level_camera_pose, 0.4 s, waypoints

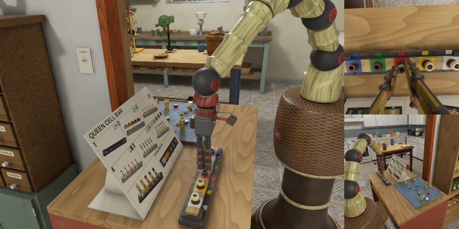R 90 508 725, 0 100 0, -30 0 -95, 19. Base. Camera 595, -2 42 91, 100 4 0
R523627431500600500470500405019 B500500500

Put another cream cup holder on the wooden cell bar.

R522630431500600500470500405010
